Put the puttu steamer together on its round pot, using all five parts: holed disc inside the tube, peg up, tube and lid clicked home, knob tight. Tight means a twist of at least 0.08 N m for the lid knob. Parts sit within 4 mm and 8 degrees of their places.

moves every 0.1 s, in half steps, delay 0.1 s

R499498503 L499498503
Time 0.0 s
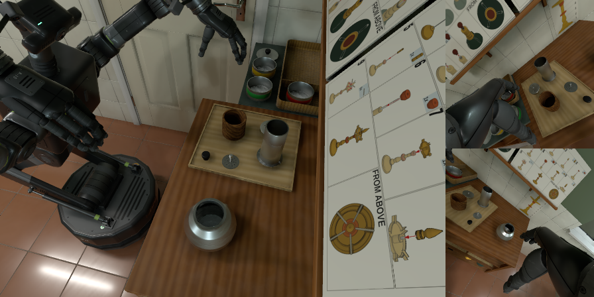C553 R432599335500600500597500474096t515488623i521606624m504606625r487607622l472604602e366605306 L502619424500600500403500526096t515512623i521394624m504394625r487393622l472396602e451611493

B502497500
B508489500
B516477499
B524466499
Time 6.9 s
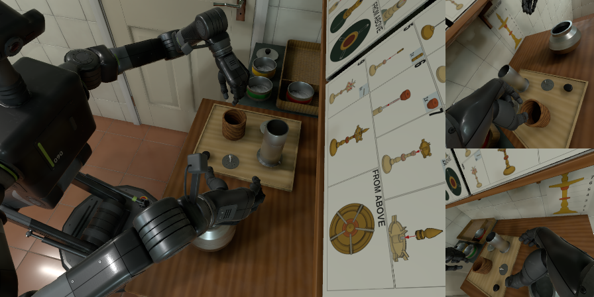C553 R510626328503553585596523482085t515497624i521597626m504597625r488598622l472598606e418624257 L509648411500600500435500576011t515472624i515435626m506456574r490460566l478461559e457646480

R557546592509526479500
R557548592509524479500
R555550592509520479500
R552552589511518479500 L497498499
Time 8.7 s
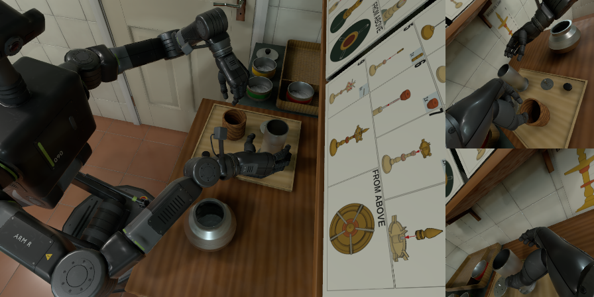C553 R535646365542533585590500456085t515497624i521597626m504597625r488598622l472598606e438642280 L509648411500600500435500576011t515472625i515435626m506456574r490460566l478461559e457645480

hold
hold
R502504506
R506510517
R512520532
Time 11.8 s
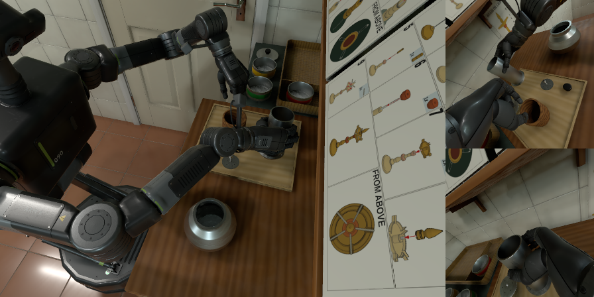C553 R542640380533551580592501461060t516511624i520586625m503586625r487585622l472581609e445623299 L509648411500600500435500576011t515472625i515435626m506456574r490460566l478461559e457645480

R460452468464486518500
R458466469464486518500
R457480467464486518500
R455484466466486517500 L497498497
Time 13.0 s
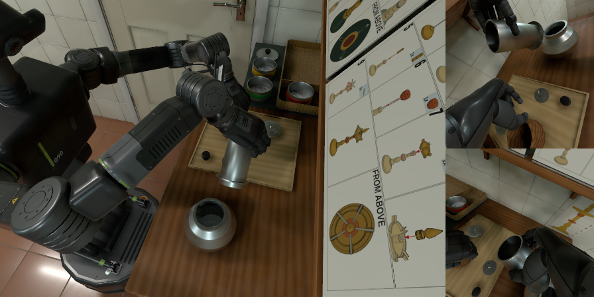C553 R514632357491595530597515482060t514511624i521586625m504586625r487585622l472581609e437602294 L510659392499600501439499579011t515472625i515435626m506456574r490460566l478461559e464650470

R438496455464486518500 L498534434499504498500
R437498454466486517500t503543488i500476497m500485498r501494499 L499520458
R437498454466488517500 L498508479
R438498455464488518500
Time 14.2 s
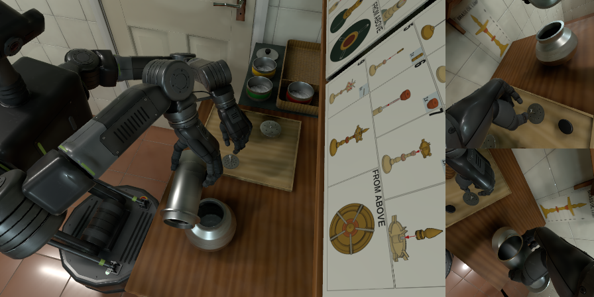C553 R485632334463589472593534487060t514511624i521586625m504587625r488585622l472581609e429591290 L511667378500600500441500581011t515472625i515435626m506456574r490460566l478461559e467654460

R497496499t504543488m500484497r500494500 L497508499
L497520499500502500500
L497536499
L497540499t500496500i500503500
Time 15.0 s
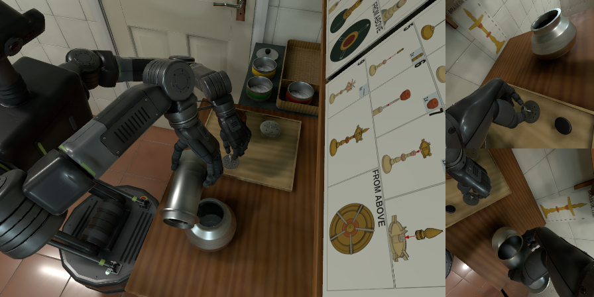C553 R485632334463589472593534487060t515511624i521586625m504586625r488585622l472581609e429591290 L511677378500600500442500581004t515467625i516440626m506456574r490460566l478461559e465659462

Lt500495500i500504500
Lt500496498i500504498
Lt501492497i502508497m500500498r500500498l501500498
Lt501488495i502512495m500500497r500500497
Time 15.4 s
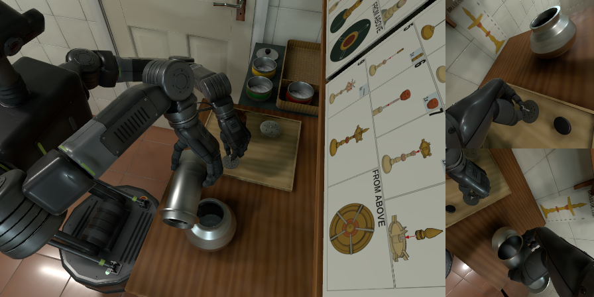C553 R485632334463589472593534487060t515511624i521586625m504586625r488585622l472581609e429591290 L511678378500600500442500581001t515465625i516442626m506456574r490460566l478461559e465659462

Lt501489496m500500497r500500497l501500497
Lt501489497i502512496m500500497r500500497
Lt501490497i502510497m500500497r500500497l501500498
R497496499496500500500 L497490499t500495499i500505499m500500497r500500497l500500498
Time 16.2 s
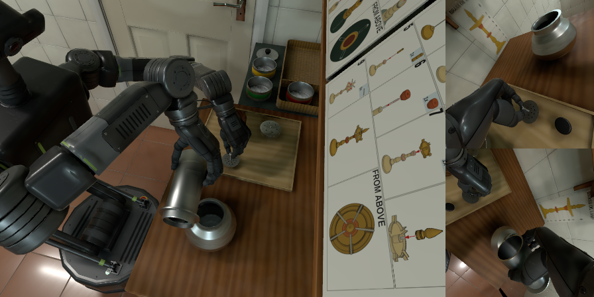C553 R485632335463587467593534486060t515511624i521586625m504586625r488585622l472581609e430590293 L510672378499600497441502581001t515465625i516443625m506456567r490459559l479460554e466658462

R496498501494500500500 L481444495469496508500
R497498499498500501500 L481460495465496509500
L481468495463496510500
L481468495461496511500
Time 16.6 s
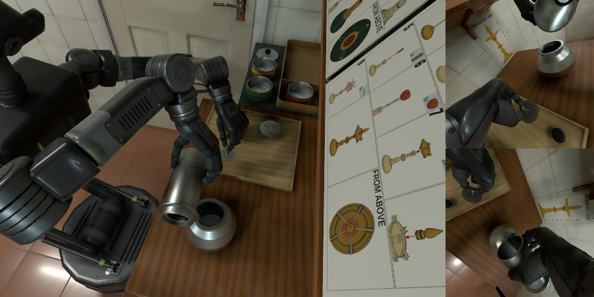C553 R484632335463585464593534485060t515511624i521586625m504586625r488585622l472581609e430589295 L507663376495598479439514578001t515465625i516443625m507456566r490459559l479460554e464659465

L478466493459496510500
R497498497 L479464495459496510500
L476462494458496512500
Rt504543488r500494499 L476460492459496511500e472524522
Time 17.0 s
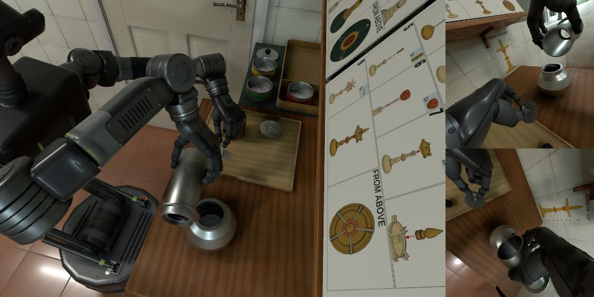C553 R484632335463585464593534485060t515511624i521586625m504586625r488585622l472581609e430589294 L503656374489586450435532569001t515465625i516443625m507456566r490459559l479460554e457665471

L473458491459496511500
L472458489459494510500
L472460489459494511500
L474462489459496511500
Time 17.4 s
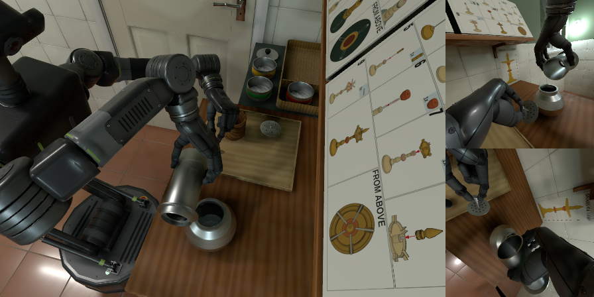C553 R485632335463585464593534485060t517511625i521586625m504586625r487584621l472581609e430589294 L498648372486571431431543558001t515465625i516443625m507456566r490459559l479460554e453669474

L475462486459496511500
L475468486459496510500
L476472483459496510500
L478474481459496510500t501493498m500500501
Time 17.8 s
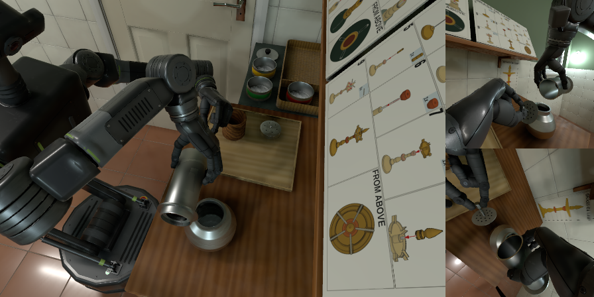C553 R485632335463585464593534485060t517511625i521586625m504586625r487584621l472581609e430589294 L494640369484548414426552543001t515465625i516443625m507456566r490459559l479460554e448676474

Rt501543488r500494500 L477472474459496511500t501494498i501505499
L477474468459496511500
L478480459459496511500
L482488458465496509500
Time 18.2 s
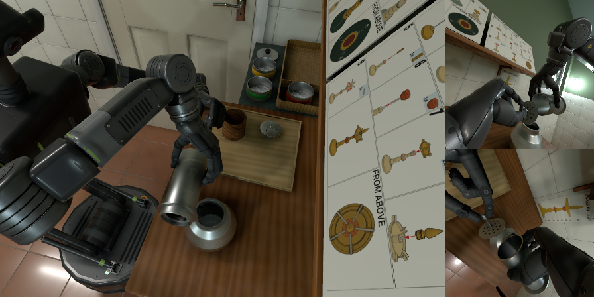C553 R485632335463585464593534485060t517511625i521586625m504586625r487584622l472581609e430589294 L490634363484518403420556523000t515464624i516442626m507456567r490459559l479460554e442689465

L486496465472496506500
L491498478482498503500
Rt500543488r501494499
L499498496
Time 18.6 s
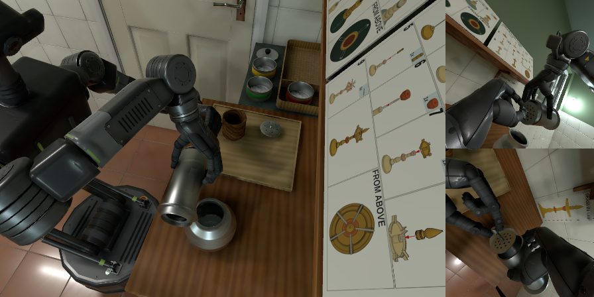C553 R485632335463586464593534485060t517511625i521586625m504586625r487584622l472581609e430590294 L488633358486501401418556512000t515464624i516442626m507456567r490459559l479460554e439696457

hold
hold
hold
L497498497494500502500
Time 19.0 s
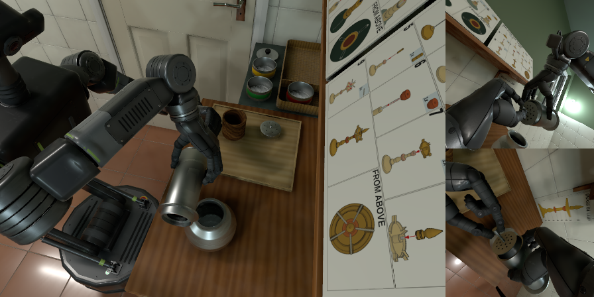C553 R485632335463585464593534485060t516511624i521586625m504586625r488584621l472581609e430589294 L488633357486500401418556512000t515464624i516442626m507456567r490459559l479460554e439696457

L498500494486502503500
L498504490480504503500
L500504489478504504500e492510490
L499502485484502502500e495514481
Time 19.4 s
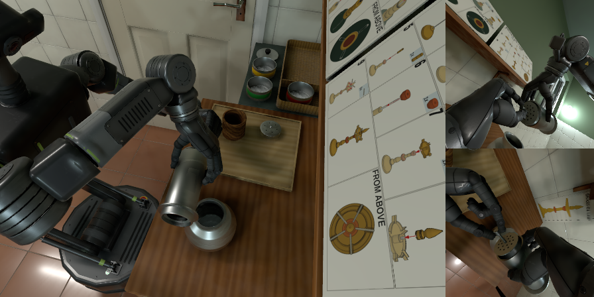C553 R484632335463585464593534485060t516511624i521586625m504586625r488584621l472581609e430589294 L488633356484490402417555508000t515464624i516442626m507456567r490459559l479460554e439697457

L496500478492500501500
L493496471
Rt500543488m501485497 L490496463
L489498459
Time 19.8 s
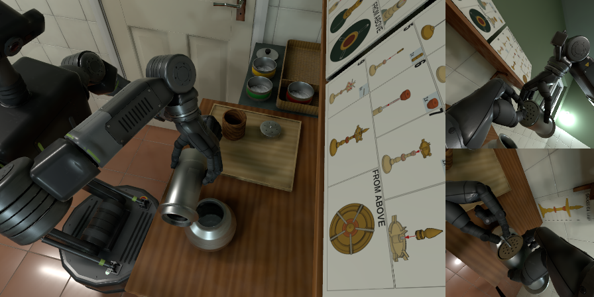C553 R485632335463585464593534485060t516511624i521586625m504586625r488584621l472581609e430590294 L487633351484485402417555505000t515464624i516442626m507456567r490459559l479460554e438700450

L490498457
L491498461
L492496469
L493498481
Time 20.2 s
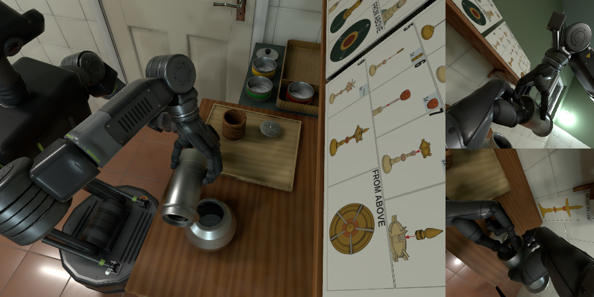C553 R485632335463586464593534485060t515511624i521586625m505586625r488584621l472581609e430590294 L486633343484485402416555505000t515464624i516442626m507456567r490459559l479460554e437703439

hold
hold
Lt501496499i501507498
hold
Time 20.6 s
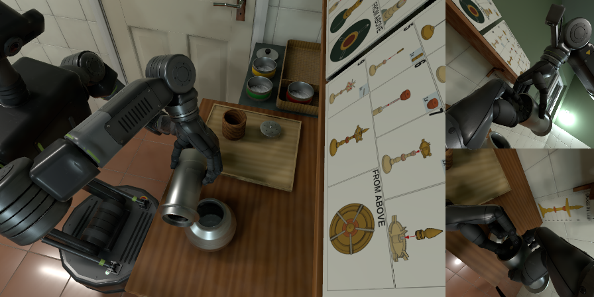C553 R484632335463586464593534485060t515511624i521586625m505586625r488584621l472581609e430590294 L486633343484485402416555505000t515464624i516442626m507456567r490459559l479460554e437704438

hold
Lt500496499i500505498
Lt500498500i500501500
Lt500501500i500499500
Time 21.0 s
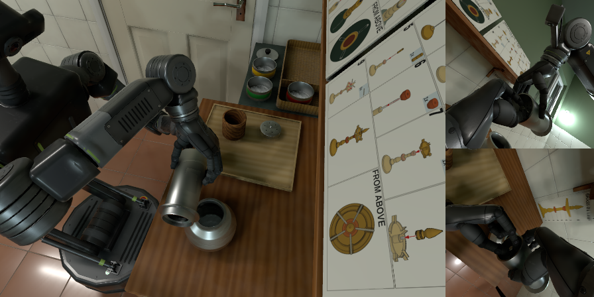C553 R484632335463586464593534485060t515511624i521586625m505586625r488584621l472581609e430590294 L486633343484485402416555505001t515465624i516443626m507456567r490459559l479460554e437704438

Li500498500
Lt500502500i500498500
Lt500502500i500497500
Lt500503500i500497500
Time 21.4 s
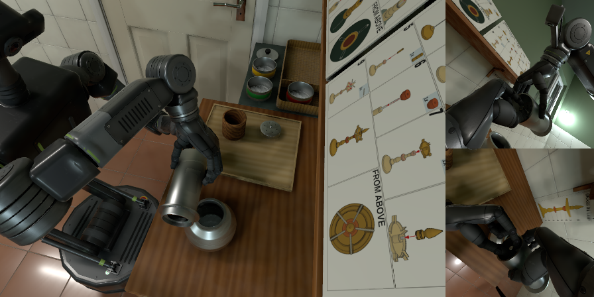C553 R484632335463586464593534485060t515511624i521586625m505586625r488584621l472581609e430590294 L486633343484485402416555505004t515467624i516440626m507456567r490459559l479460554e437704438

Lt500502500i499497500m500500502r500500502l500500502
Lm500501503r500501504l500501502
Lm500501503l500501502
Lm500500502l500500502
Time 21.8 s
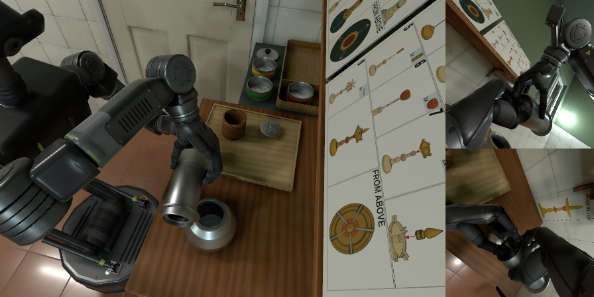C553 R484632335463585464593534485060t515511624i521585625m505586625r488584621l472581609e430590294 L486633343484485402416555505006t515469624i515437626m507457570r491460563l478461556e437704438

Ll500500502
hold
Lm500500501
Rt502543488m500485497r501494500 L498498501
L499498509
L501498519t500502500i500498500
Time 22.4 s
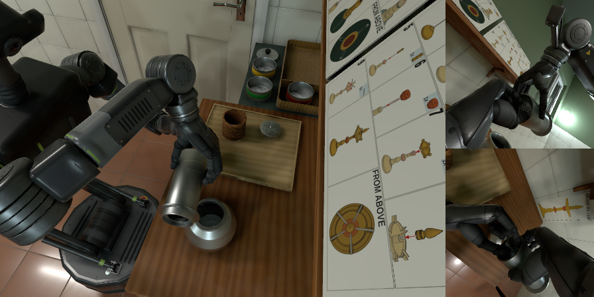C553 R484632335463585464593534485060t515511624i521586625m505586625r488585621l472581609e430590294 L486633343484485402416555505007t515469624i515437626m507457571r491460563l478461557e437704438

L503496531t500508500i500493500m500500502r500500502l501500501
L506496543t500513500i500488500
L509498563t500516500i500484500l500500501e509466589
L511498577t500518500i500483499m499500501r500500501l500500501e491476583
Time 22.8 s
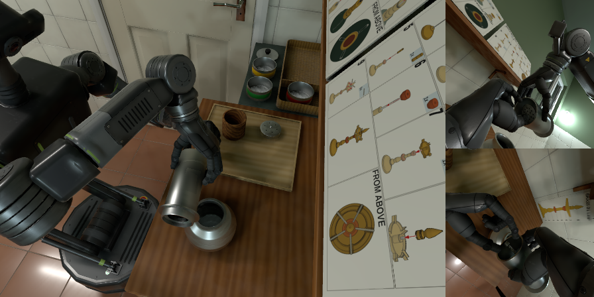C553 R484632335463586464593534485060t515511624i521586625m504586625r488585622l472581609e430590294 L487633350484485402416555505021t515478625i515428626m507457573r491460565l479461558e438702446

L510498571t500518500i500483499e478494549
L504496550t500518500i500482500
L500496522t500518499i500483499
Lt500515498i500487498
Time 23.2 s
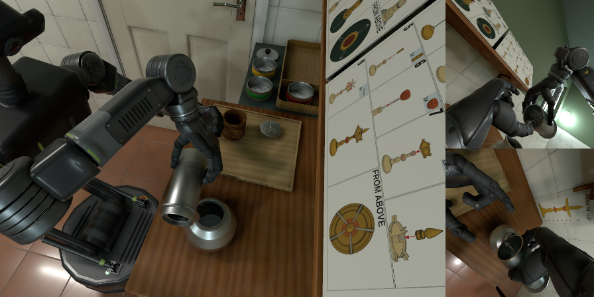C553 R484632335463585464593534485060t515511624i521586625m504586625r488585622l472581609e430590294 L489633362484485402416555505055t515501625i515404626m506457574r491460565l479461559e435699457

hold
Rt503543488r500494500 L497498499
Lt500501500
hold
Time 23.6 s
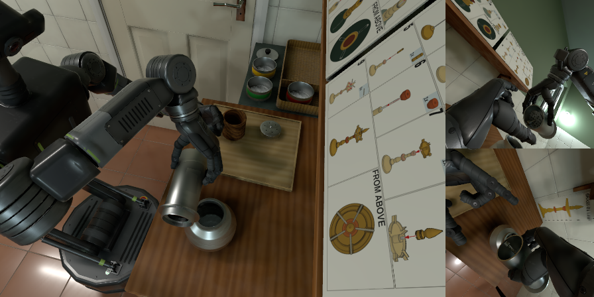C553 R485632335463585464593534485060t515511624i521586625m504586625r488585622l472581609e430590294 L489633363484485402416555505071t515513623i515395624m506457574r491460565l479461559e434699457

hold
Li501499500m500500506r499500502
Li503499500m499494524r499501515l501503507
Li505500500m498471544r497485543l500498529
Li505500501m499449544r497452553l497473547
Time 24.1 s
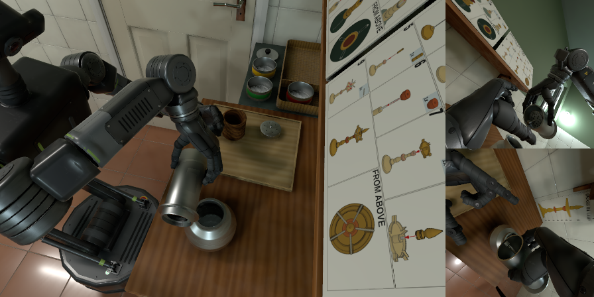C553 R485632335463585464593534485060t516511624i521586625m504586625r488584622l472581609e431590294 L489633363484485402416555505073t515512623i518393624m504456590r490462575l479463564e434699457

Lm500448527r498438538l493443538
Lm499469507r500448513l492439513
Lm500482499r501478500l496461495
Lr500490498l500486495
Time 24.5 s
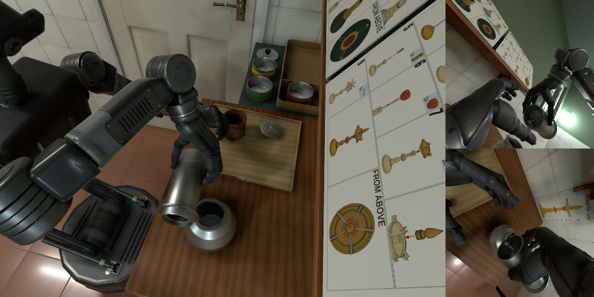C553 R485632335463585464593534485060t516511624i521586625m504586625r488584622l472581609e430590294 L489633363484485402416555505096t515512623i521394624m504402626r488399623l472405607e434699457

Lt500498501i500502501m500495500r500498499l501498499
R499494496504500499500 L503500507503502503500l500499500
R500492494511502496500 L510504520510502503500
R500488489522504491500 L523512543519504505500
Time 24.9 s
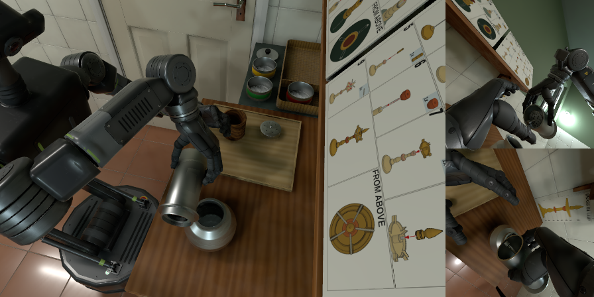C553 R485632335463586465593534486060t516511624i521586625m504586625r488584622l472581609e430590294 L490633363484485402416554506096t515511623i521395625m504395625r488395622l473399604e434699458

R502484484531506486500 L533520564529506508500
R503482480537508484500 L544526580535508512500
R505482479539508485500 L547528589539508513500
R505484479540508487500 L548530591542510514500
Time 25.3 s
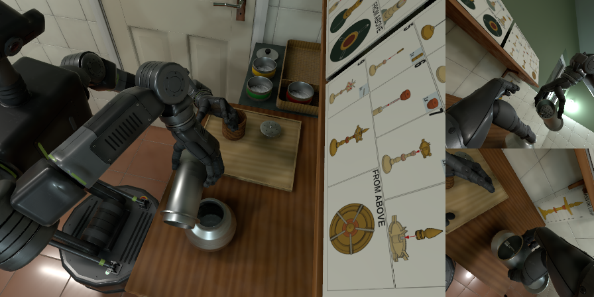C553 R486630333470594486595528489060t516511624i521586625m504586625r488584622l472581609e426593281 L497639377480504402413546520096t515510624i521396625m504395626r488395622l472397603e435689472

R505484479541508484500 L548530591541510512500
R503486480541508484500 L550528590539510513500
R503488480539508485500 L549528588539510513500
R503490480539508485500 L549528588541508512500
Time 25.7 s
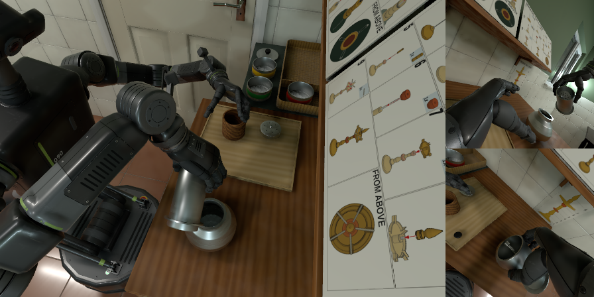C553 R488628331479597511597522490060t516511624i521586625m504586625r488584622l472581609e422597271 L506646393473525407412532534096t515510624i521396625m504395626r488395622l472397603e438680480

R504490481539508485500e464534445 L549530588541508512500
R503492480539508485500 L548528586541508512500
R501492480539508485500 L544528582539510513500
R503496480539508485500 L536522565531508509500
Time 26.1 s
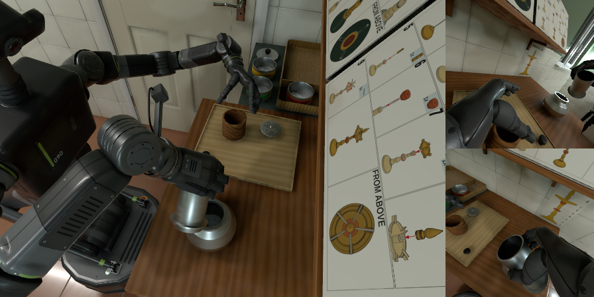C553 R489626328490592537598515490060t515511624i521586625m504586625r488584622l472581609e415604260 L515652411464546419412513546096t515510624i521396625m504395626r488395622l472397603e444668483

R505496479539508485500 L524516544522504507500
R507498478539508485500 L511508524514502503500
R505500479539506485500 L504502509
R505504479539506485500
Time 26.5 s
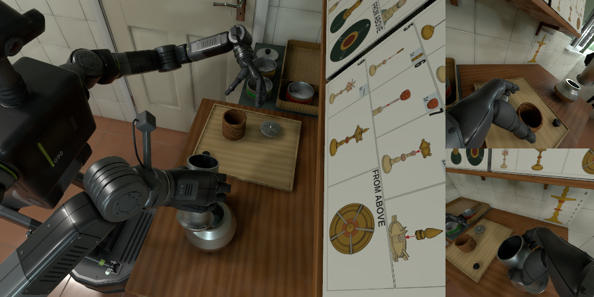C553 R491625325501579561599508488060t515511624i521586625m504586625r488584622l472581609e408614252 L521657422458556428414500550096t515510624i521396625m504395626r488395622l472397603e450662482

R505504479539508485500
R507508478541508484500
R505510481541508484500
R504510483534506487500
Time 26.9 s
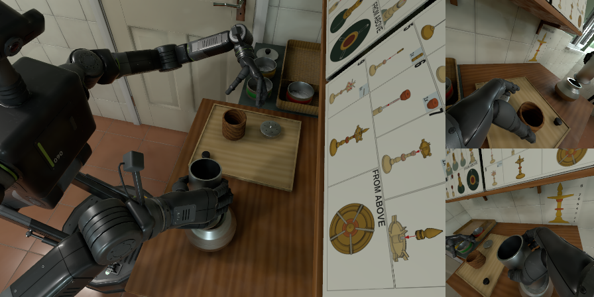C553 R493626322513556582599500484060t515511624i521586625m504586625r488584622l472581609e400628244 L521657422458557429414500550096t515510624i521396625m504395626r488395622l472397603e450661481

R502506489524506491500
R500502494515502494500
hold
R499496498502500499500
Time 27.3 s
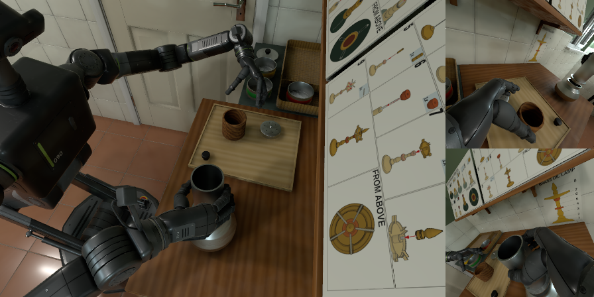C553 R494627320519543588598498481060t515511624i521586625m504586625r488584622l472581609e397632243 L521657422458557429414500550096t515510624i521396625m504395626r488395622l472397603e450661481

hold
hold
R496498500
hold
R496500500
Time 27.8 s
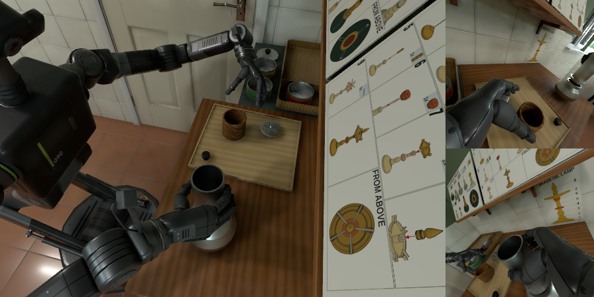C553 R495627320519542589598498481060t515511624i521586625m504586625r488584622l472581609e397632243 L521657422458557429414500550096t515510624i521396625m504395626r488395622l472397603e450661481

R498510501503500501500
R498518501505500502500e497504499
R498526501
R497524499
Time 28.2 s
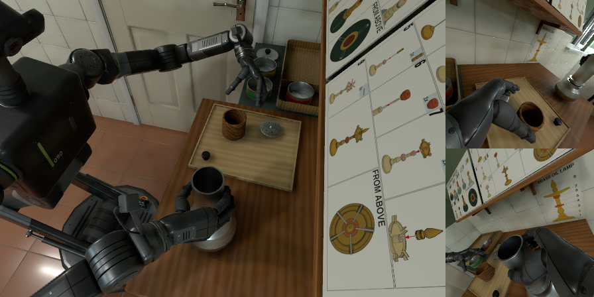C553 R495630320518540590598499481060t515511624i521586625m504586625r488584622l472581609e396633243 L521657422458557429414500550096t515510624i521396625m504395626r488395622l472397603e450661481

R497524499
R497522499
R497520499
R498524501
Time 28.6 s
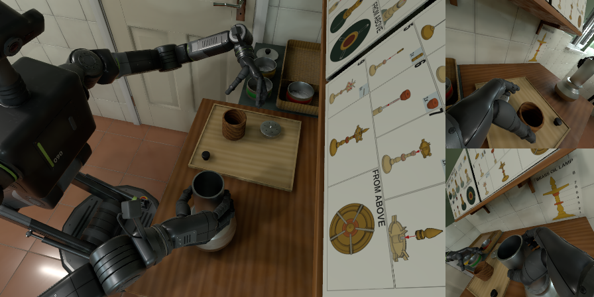C553 R495634320519540590598498480060t517511625i522586625m505586625r488584622l472581609e395635243 L521657422458557429414500550096t515510624i521396625m504395626r488395622l472397603e450661481

R498528501
R498532501
Rt500544488i498476497 L499498498
hold
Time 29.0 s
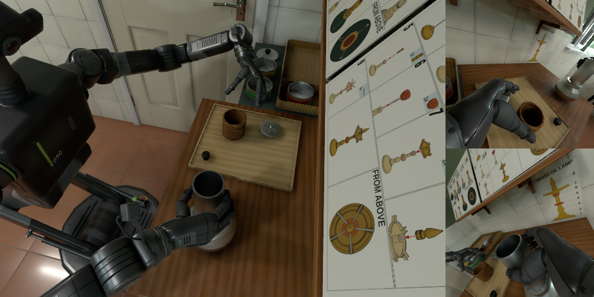C553 R495635320519539590598496480060t520511625i523586625m506586625r488584622l472581609e395636243 L521657422458557429414500550096t515510624i521396625m504395626r488395622l472397603e450661481

Rt499544487r500494499
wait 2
R499522503
R499516503
R499508503
R499498503
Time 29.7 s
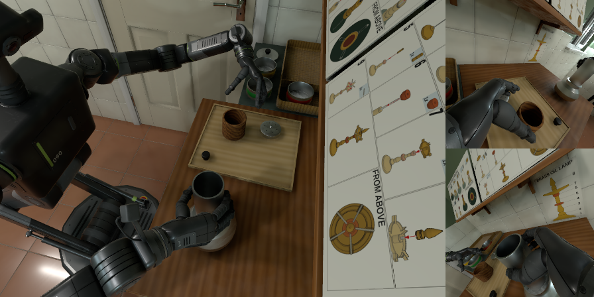C553 R495635320519539590598496481060t520511624i523586625m506586625r488584621l472581609e395636242 L521657422458557429414500550096t515510624i521396625m504395626r488395622l472397603e450661481

R499492503
R499488503
R498488501
Rt503544487
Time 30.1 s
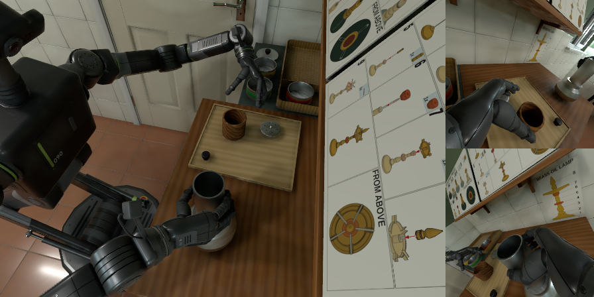C553 R495634320518540590598499481060t517511624i522586625m504586625r487584621l472581609e396635243 L521657422458557429414499550096t515510624i521396625m504395626r488395622l472397603e450661481

hold
Rt505543488i499477497m500486498
hold
hold
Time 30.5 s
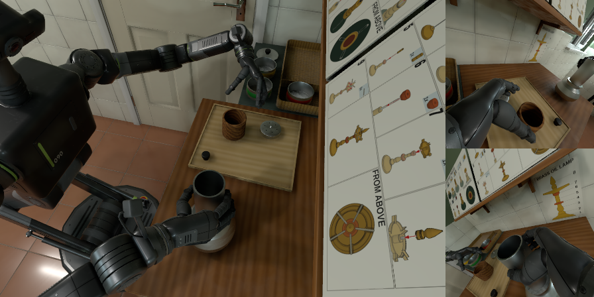C553 R495633320518540590598499481060t517511624i521586625m504586625r487584621l472581609e396634243 L521657422458557429414500550096t515510624i521396625m504395626r488395622l472397603e450661481

hold
hold
hold
hold
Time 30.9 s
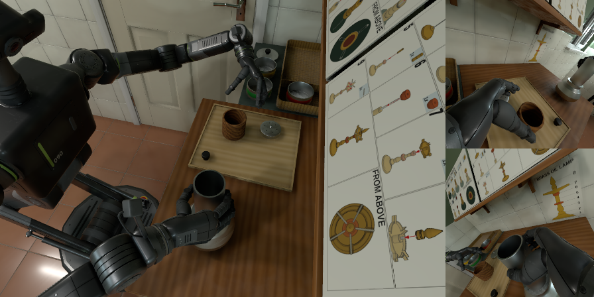C553 R495633320518540590598499481060t518511625i521586625m503586625r487584621l472581609e396634243 L521657422458557429414500550096t515510624i521396625m504395626r488395622l472397603e450661481

R497502499t503537491i500480498m501488498r500495500 L493506494
R497508499t501516499i500492500m500495500r500498500 L489514487
Rt500499500i500501500m500501500r500501500 L482528477
Rl500501500 L478536472e480518510
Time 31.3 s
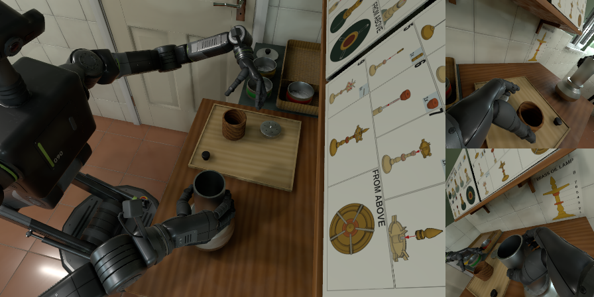C553 R495634320518540590598499481061t518510625i521586625m504586626r487584621l472581609e396635243 L520658421458557429414500551096t515510624i521396625m504395626r488395622l472397603e449662482

Rt500499500i500502500m500502500r500502500l500503500 L480542469e480518510
Ri500503500m500503500r500503500l500504500 L480538471
Rt499497499i500505500m500505500r500505500l500505500 L483534472
R497500499t498490499i500510500m500509500r500510500l501507499 L484530474t500496501i500502501m500502500r500503500
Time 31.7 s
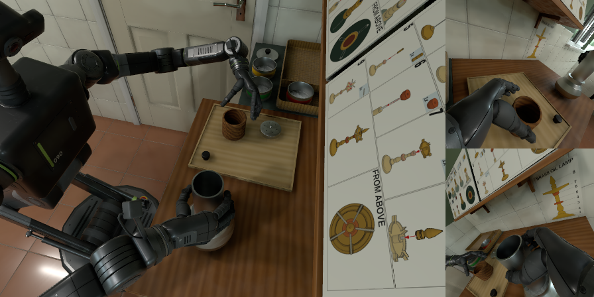C553 R495634320518540590598499481067t519506625i521588625m503588626r487586621l472584609e396635243 L517666415458557429414500550096t515510624i521396625m504395626r488395622l472397603e446665483

R496494489t496485499i500512500m500513500r501512500l500510497 L486526480t500490501i500508501m500508500r500508500l500504502
R493488475t496484499i500510500m500514500r501514500l500510496 L487520483t500487501i500511501m500511500r500512500l500507504
R487476449t498493500i500506499m501508500r500507500l499509496 L492510490i500511500m500511500r500512500
R483468427t500500501i500501500m501501500l500506497 Lt500504500i500497500m500511500r500512500l500506503
